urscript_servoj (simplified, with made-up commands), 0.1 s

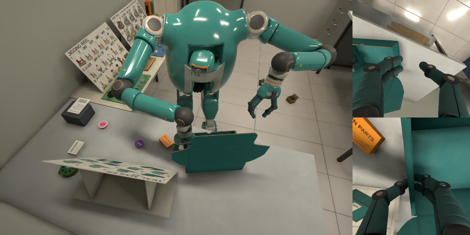R joints 67 41 -59 94 64 -88 -28, 491 -121 833, 11 1 -99, 0 100 1, 4, tips 0 -10 145, 12 11 146, -12 11 146. L joints 51 68 -33 132 76 -93 -23, 381 214 957, 21 -13 -97, 2 99 -13, 34, tips 0 26 145, 12 -25 147, -12 -25 146. Torso joints 479. Base. Camera 894 -148 1580, -64 -1 -77, 4 100 -4
right: servoj([1.1619, 0.7099, -1.0308, 1.6353, 1.1124, -1.5429, -0.4892])
right: rq_move(247)
right: set_thumb([0.000, -0.010, 0.145])
right: set_index([0.012, 0.011, 0.146])
right: set_middle([-0.012, 0.011, 0.146])
left: servoj([0.8902, 1.1785, -0.5678, 2.3090, 1.3341, -1.6318, -0.3959])
left: rq_move(186)
left: set_thumb([0.000, 0.026, 0.145])
left: set_index([0.012, -0.025, 0.147])
left: set_middle([-0.012, -0.025, 0.146])
set_torso([0.479])
set_base([0.000, 0.000, 0.0000])

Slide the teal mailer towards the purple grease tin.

right: servoj([1.1624, 0.7094, -1.0311, 1.6349, 1.1123, -1.5437, -0.4888])
right: rq_move(255)
right: set_thumb([0.000, -0.007, 0.143])
right: set_index([0.012, 0.008, 0.145])
right: set_middle([-0.012, 0.008, 0.145])
left: rq_move(187)
left: set_middle([-0.012, -0.026, 0.146])
set_base([0.000, 0.000, -0.0001])
